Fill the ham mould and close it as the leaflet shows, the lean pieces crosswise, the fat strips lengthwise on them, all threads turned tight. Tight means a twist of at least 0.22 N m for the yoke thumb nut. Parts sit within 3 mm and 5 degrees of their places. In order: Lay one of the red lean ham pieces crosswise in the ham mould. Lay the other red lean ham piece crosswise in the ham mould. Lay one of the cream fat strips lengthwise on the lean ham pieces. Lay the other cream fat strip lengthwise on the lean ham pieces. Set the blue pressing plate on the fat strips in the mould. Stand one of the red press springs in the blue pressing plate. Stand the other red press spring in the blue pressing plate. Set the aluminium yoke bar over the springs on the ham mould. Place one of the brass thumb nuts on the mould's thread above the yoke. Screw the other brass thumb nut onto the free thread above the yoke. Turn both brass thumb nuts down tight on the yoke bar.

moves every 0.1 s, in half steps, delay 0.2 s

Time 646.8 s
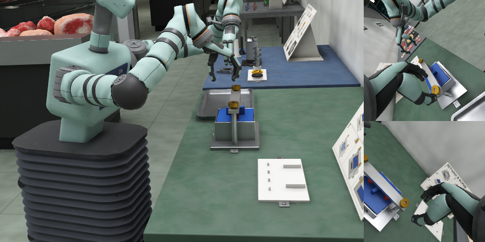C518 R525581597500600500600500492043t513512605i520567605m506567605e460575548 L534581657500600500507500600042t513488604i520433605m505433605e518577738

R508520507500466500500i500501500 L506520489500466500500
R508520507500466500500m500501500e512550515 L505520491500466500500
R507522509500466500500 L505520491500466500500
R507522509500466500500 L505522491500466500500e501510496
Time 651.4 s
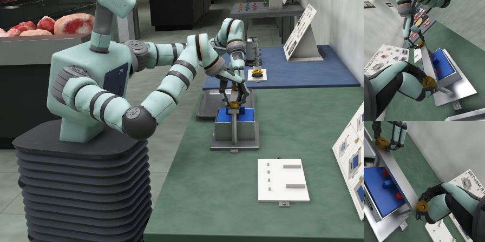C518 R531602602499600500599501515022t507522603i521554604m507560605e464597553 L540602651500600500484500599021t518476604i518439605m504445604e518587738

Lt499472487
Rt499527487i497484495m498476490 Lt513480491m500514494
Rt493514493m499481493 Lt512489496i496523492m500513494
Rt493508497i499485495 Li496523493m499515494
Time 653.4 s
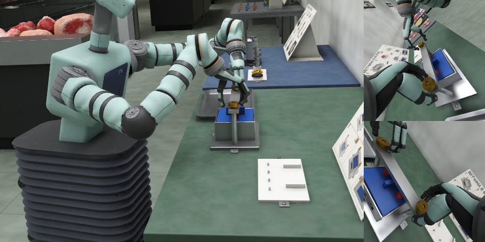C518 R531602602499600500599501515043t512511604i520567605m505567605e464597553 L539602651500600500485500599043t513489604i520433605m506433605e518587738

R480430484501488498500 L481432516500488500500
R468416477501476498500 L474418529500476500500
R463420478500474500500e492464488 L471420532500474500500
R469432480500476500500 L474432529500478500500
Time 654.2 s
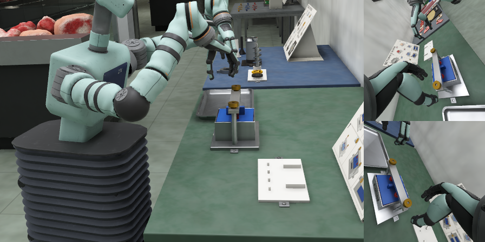C518 R523578595500600500593500536049t512508604i520570605m505570605e461583549 L532578659500600500464500593049t513492604i520430605m506429605e515569745

hold
hold
hold
hold
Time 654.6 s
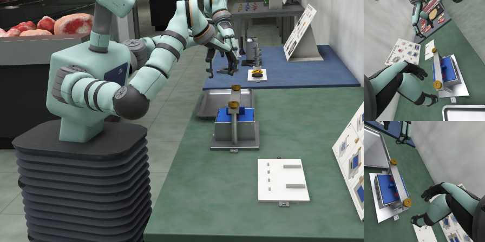C518 R522577595499600500593501537049t512508604i520570605m505570605e461581548 L532577659500600500462500593049t513492604i520430605m506429605e514567745

hold
hold
hold
hold
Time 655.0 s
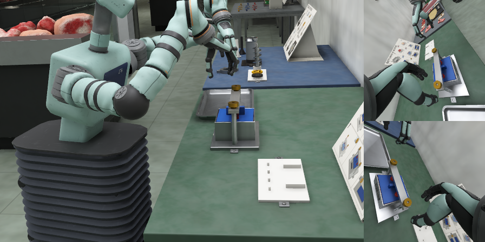C518 R522577595499600500593501537049t512508604i520570605m505570605e461581548 L532577659500600500463500593049t513492604i520430605m506429605e514567745

hold
hold
hold
hold
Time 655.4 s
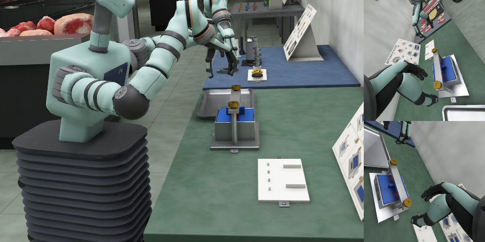C518 R522577595499600500593501537049t512508604i520570605m505570605e461581548 L532577659500600500463500593049t513492604i520430605m506429605e514567745

done
